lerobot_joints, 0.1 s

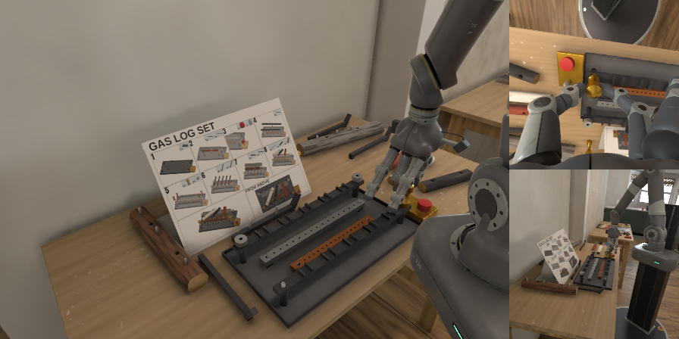R joints 88 8 -5 139 -8 38 -142, 45 -338 131, 0 1 -100, 79 61 0, 28, tips 0 -27 176, 30 124 157, 0 25 178, -30 124 157. Torso joints 755. Base. Camera 425 351 644, -1 -84 -54, -100 5 -6
{"j1.pos": 87.7, "j2.pos": 8.3, "j3.pos": -5.1, "j4.pos": 139.1, "j5.pos": -8.4, "j6.pos": 38.3, "j7.pos": -141.7, "grip.pos": 18, "thumb_x.pos": 0.0, "thumb_y.pos": -26.6, "thumb_z.pos": 175.9, "index_x.pos": 30.3, "index_y.pos": 124.4, "index_z.pos": 157.1, "middle_x.pos": 0.0, "middle_y.pos": 24.7, "middle_z.pos": 177.8, "ring_x.pos": -30.3, "ring_y.pos": 124.2, "ring_z.pos": 157.2, "t1.pos": 755.2, "forward.pos": 0.0, "left.pos": 0.0, "turn_left.pos": 0.0}

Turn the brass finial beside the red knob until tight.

{"j1.pos": 88.0, "j2.pos": 8.4, "j3.pos": -4.8, "j4.pos": 139.1, "j5.pos": -8.5, "j6.pos": 38.3, "j7.pos": -143.9, "grip.pos": 8, "thumb_x.pos": 0.0, "thumb_y.pos": -26.5, "thumb_z.pos": 175.4, "index_x.pos": 30.3, "index_y.pos": 124.7, "index_z.pos": 156.8, "middle_x.pos": 0.0, "middle_y.pos": 21.5, "middle_z.pos": 177.8, "ring_x.pos": -30.3, "ring_y.pos": 123.6, "ring_z.pos": 157.5, "t1.pos": 755.2, "forward.pos": 0.0, "left.pos": 0.0, "turn_left.pos": 0.0}
